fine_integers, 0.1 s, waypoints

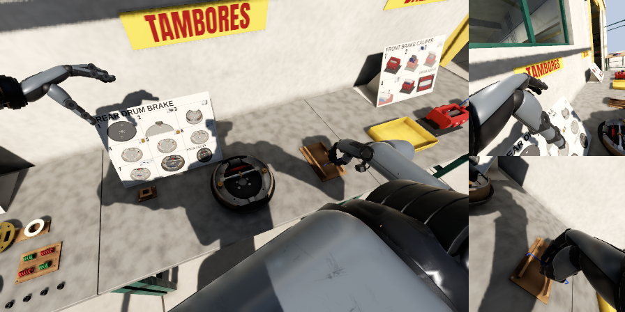R 287 -606 100, 7 -2 -100, 99 -16 7, 7, tips 17 36 123, 25 59 124, 6 59 124, -14 42 57. L 639 36 419, -12 -62 -78, -60 67 -44, 96, tips 17 13 122, 29 -106 123, 6 -107 125, -18 -107 121. Camera 113 -39 733, 51 -31 -81, -52 -85 0
28665,-60628,9962,23477,20021,616,667,1676,3603,12324,2463,5949,12433,560,5891,12426,-1351,4235,5672,63900,3555,41885,8008,-25696,8374,9600,1692,1270,12194,2906,-10599,12348,560,-10690,12459,-1799,-10700,12100

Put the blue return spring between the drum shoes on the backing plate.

29916,-54292,12332,23395,20081,724,0,1876,5039,11842,2453,5264,12211,560,5284,12131,-1326,4112,5802,63900,3603,41818,8005,-25762,8373,9600,1684,1261,12196,2905,-10594,12350,560,-10686,12460,-1800,-10704,12098
